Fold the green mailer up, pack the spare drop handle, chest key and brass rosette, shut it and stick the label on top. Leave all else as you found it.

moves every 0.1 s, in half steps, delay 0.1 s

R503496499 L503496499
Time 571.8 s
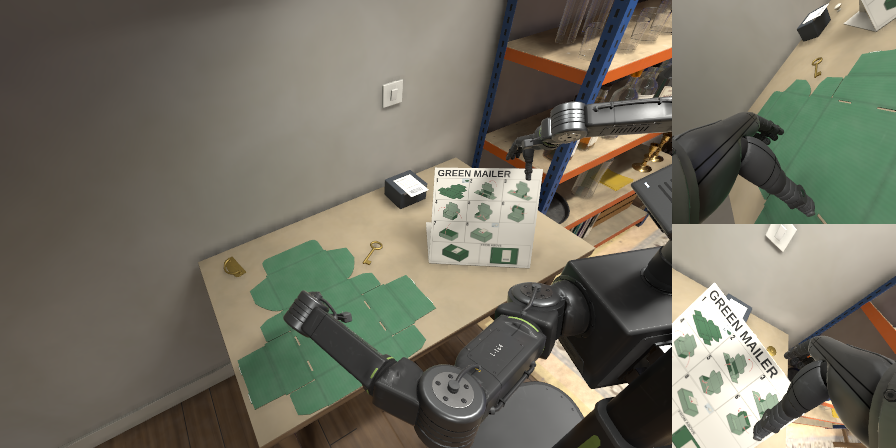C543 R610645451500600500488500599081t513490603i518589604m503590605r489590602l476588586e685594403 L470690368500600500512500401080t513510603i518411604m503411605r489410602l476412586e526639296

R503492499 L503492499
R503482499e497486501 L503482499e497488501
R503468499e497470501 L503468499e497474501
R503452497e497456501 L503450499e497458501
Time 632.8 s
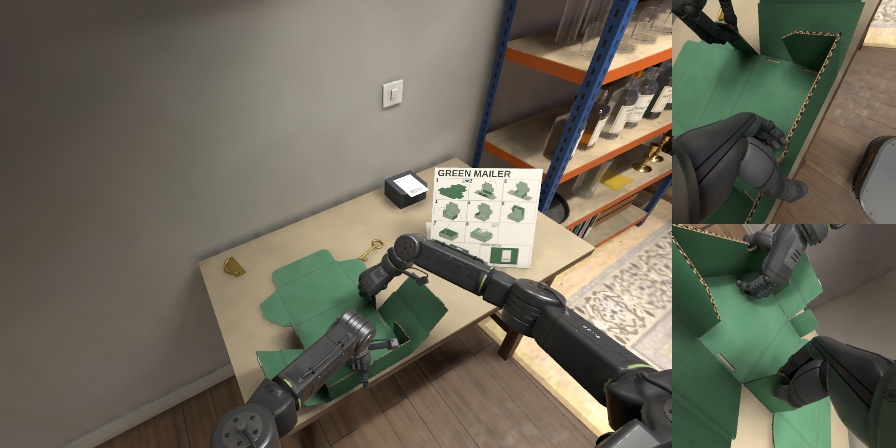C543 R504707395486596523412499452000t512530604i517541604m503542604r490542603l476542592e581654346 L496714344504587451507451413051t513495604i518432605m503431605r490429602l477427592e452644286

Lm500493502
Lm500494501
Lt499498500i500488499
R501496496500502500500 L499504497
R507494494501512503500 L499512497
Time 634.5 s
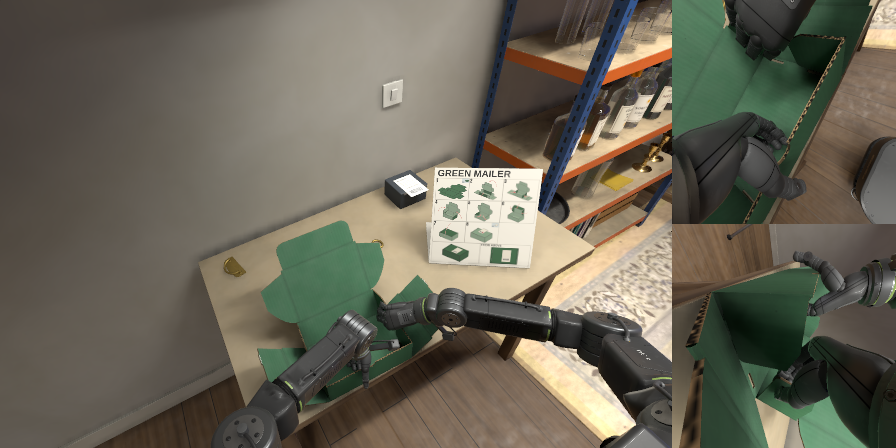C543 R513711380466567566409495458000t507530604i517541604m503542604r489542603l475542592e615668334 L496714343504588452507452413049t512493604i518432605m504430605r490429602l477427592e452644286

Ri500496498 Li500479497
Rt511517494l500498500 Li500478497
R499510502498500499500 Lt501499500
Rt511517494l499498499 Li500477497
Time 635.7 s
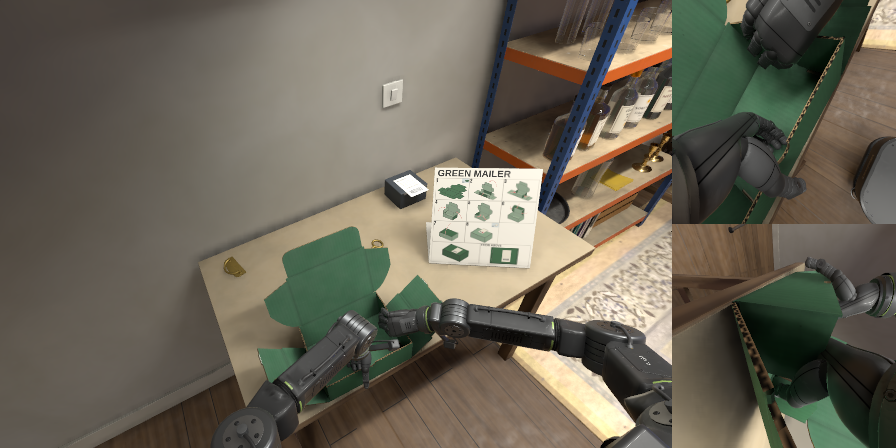C543 R514713378464564568410495457000t510531604i517541604m504542605r489542602l476543592e616670332 L496714343504587452507451413049t513492605i518431605m503429605r490429602l477427592e452644286

R503518497481502493500
R503516497482500491500 Lt500499500i500474495m498490502
R504518495482500491500 Lt500499499i500474495
R502518494480500490500
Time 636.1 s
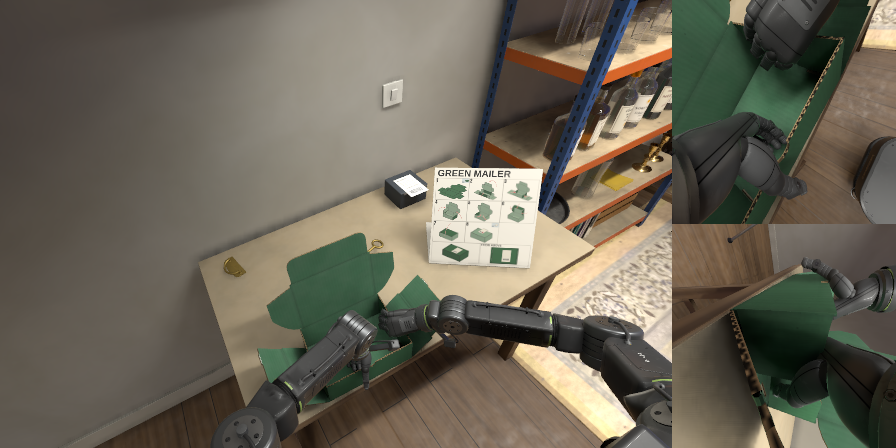C543 R514715377467571562409495458000t511532604i519541605m504542605r489542602l476542592e615668334 L496714343504587452507452413051t513493605i518430605m503429605r490429602l477427592e452644286

R502516494481500493500 Li500473495
R502512494485500494500t512530484i497486492m500493496 Lt500499500
Li501473495
Lm498489501
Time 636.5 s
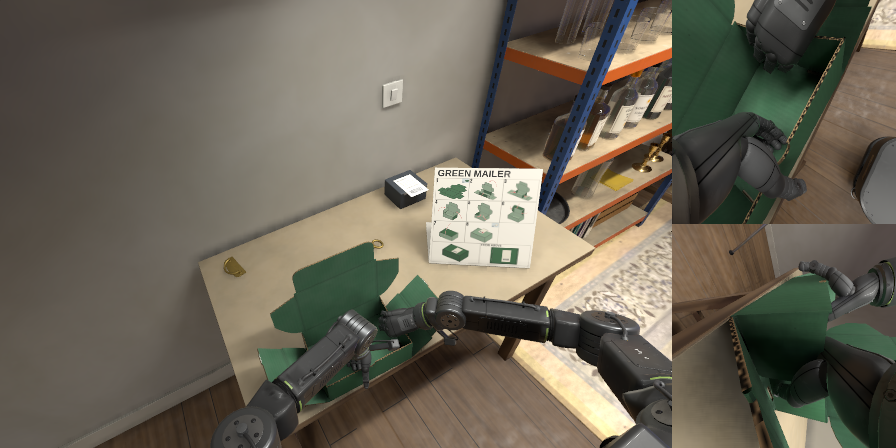C543 R514716377470577556409495458000t511532604i519542605m504542605r490542602l476542592e614667335 L496714343504587452506451413050t513493604i517430605m503430605r490429602l477427592e452644286

hold
Lm498488501
Lt500502500i501470494m498485501r500497500l500497499
L496514494501498503500t500503500i501470493m498484500l500498499
L497510492506498502500l500498499
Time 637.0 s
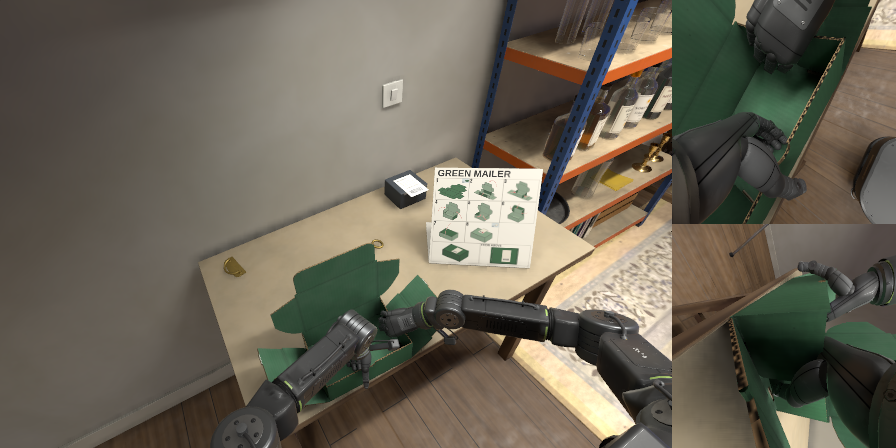C543 R514716377470578555409495458000t512532604i518542605m505542604r490542602l476542592e614667336 L496714343504587452506451413050t513493604i517430605m503430605r490428602l477427592e452644286

L497508492510498502500t500505500i501467491m498481499r500496500l500498500
L497504492512498502500t500502500i500470492m498483499r500498500
R503508497 L499502491512496502500t500505500i500470490m499481498r500495500l500495499
L501502492512496502500t500503500i500477492l500497499
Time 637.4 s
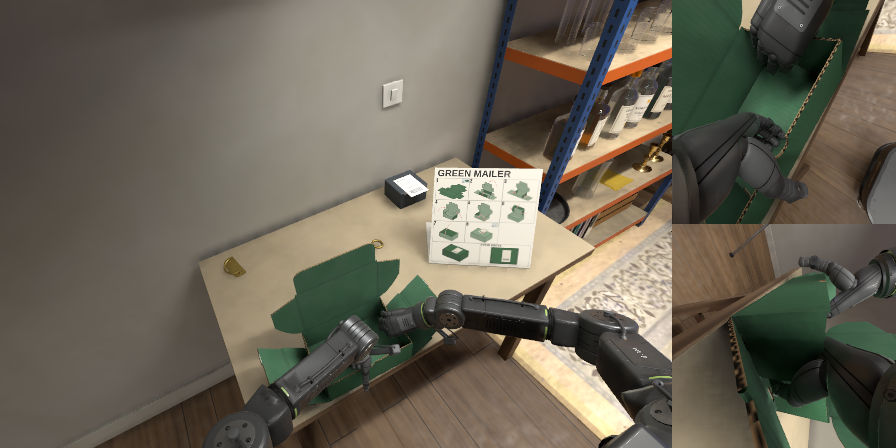C543 R514716376470578555409495458000t512532604i518542605m505542604r490542602l476542592e614667335 L496713343504591458508458410065t513497604i518418604m502421605r490424603l477423591e449644283

Ri498484492r500497499l500497499 L501500492510498502500t500506500i500484493m500485498r500494500l500495498
L502488490515498501500t500505500i500509505r500495500l500496498
L500460489521496502500t500504500i499519509m501488499l500496498
L498428489529496503500i499520508m501496499e465470474
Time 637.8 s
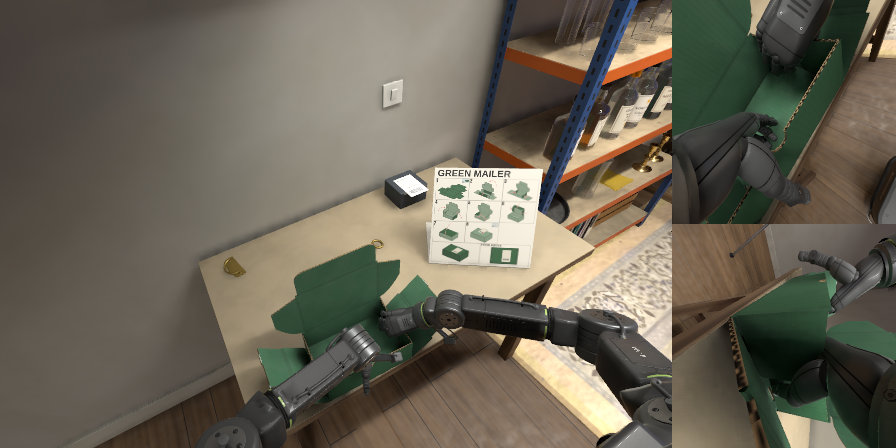C543 R514716377470578555409495458000t512532604i517542605m505542604r489542602l476542592e614667335 L496713342503594466510466406080t512502604i518396597m502407604r490418603l477419589e446644281

L489402485535498503500i500512504m501509502
L474396479537502504500i500506502l499498499
L446414467536514501500m500510502
L420438457531526497500t500499500i500502500m500506500l499499500
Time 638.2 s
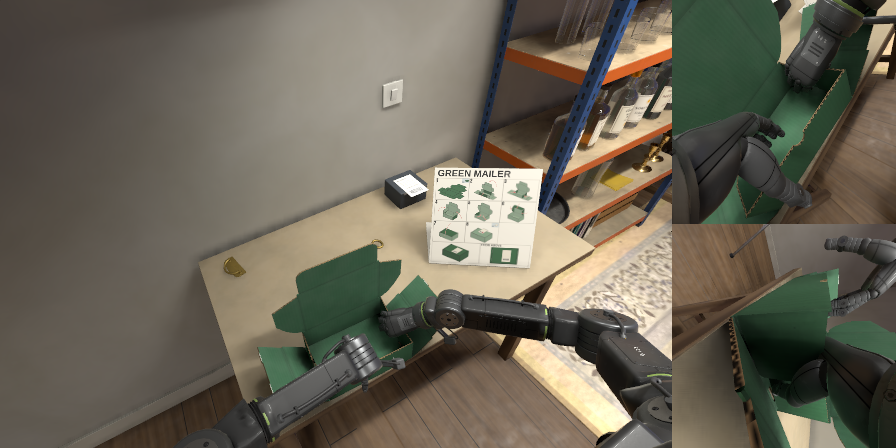C543 R514716377470578554409495458000t512532604i517542605m505542604r489541602l476541592e614666335 L494699340502599486512486402079t512504604i518416605m503410605r490417603l477418589e438638275

L402456449529536496500m500505500e423472361
L395462449527538496500i500499500m500499500r500501500
L395462449527538496500t500494501i500502501m500501501
L395464449527538496500t500499500i500501500m500501500
